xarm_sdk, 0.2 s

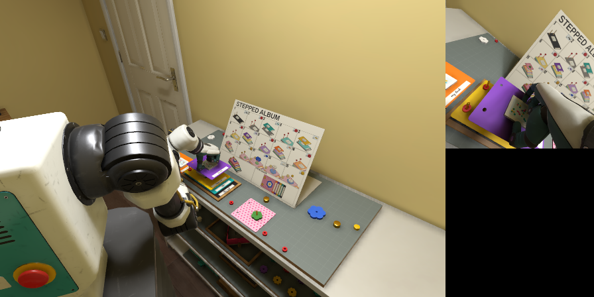R 520 -352 890, 0 0 -100, 50 -86 0, 27, tips 16 19 107, 16 77 107, 6 45 62, -10 43 56, -22 42 51. Base. Camera -358 -252 1558, 82 -15 -56, -24 -97 -8
arm.set_servo_cartesian([519.7, -352.2, 889.5, -179.8, 0.0, 30.2])
arm.set_gripper_position(241)
arm.move_thumb(15.6, 18.7, 106.6)
arm.move_index(16.1, 76.6, 107.5)
arm.move_middle(6.5, 45.2, 62.2)
arm.move_ring(-10.4, 42.9, 55.7)
arm.move_little(-22.0, 41.7, 50.7)
base.move(0.0, 0.0, 0.0)

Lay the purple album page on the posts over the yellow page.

arm.set_servo_cartesian([523.5, -349.8, 888.7, -179.8, 0.0, 30.2])
arm.set_gripper_position(109)
arm.move_thumb(15.4, 24.2, 104.8)
arm.move_index(17.0, 69.6, 105.9)
arm.move_middle(6.5, 44.4, 62.8)
arm.move_ring(-10.5, 43.2, 55.3)
arm.move_little(-21.7, 41.7, 50.8)
base.move(0.1, 0.0, 0.0)
